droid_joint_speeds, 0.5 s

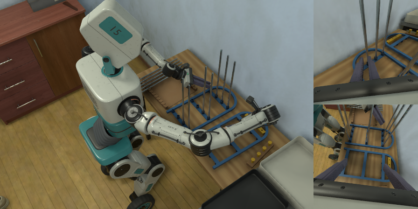R joints 109 68 -107 60 129 -97 -92, 476 -444 958, 2 54 -84, 100 -4 -1, 128. L joints 77 19 -102 99 14 -47 82, 581 -85 830, 71 -49 -51, -55 -84 3, 15. Torso joints 287. Base. Camera -246 -1008 2189, 29 56 -78, 84 -54 -8

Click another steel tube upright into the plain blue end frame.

[0.00, 0.00, 0.00, 0.00, 0.00, 0.00, 0.00, 0.00, 0.29, 0.20, -0.03, 0.30, 1.02, -0.29, -0.21, 0.88, 0.001, 0.000, 0.000, 0.000]
